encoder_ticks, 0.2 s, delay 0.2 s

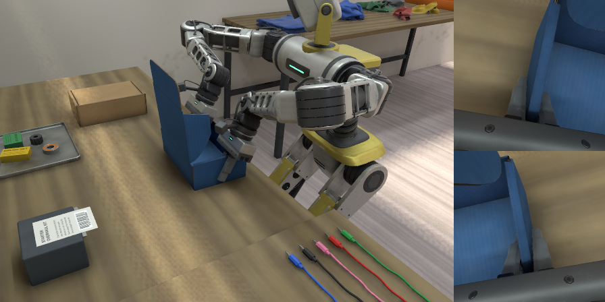R joints 95 45 -105 134 54 -78 91, 404 -129 35, 50 4 -86, 7 -100 0, 10. L joints 106 31 -116 131 61 -75 110, 389 100 25, 46 3 -89, 7 -100 0, 9. Torso joints 280. Base. Camera 731 882 607, -36 -78 -51, -91 41 1
3128,2561,858,3568,2662,1159,3082,10,3259,2403,723,3541,2742,1197,3301,9,280,0,0,2048

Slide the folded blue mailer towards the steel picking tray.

3093,2556,834,3548,2621,1182,3080,7,3245,2392,707,3542,2699,1187,3331,8,282,0,0,2048
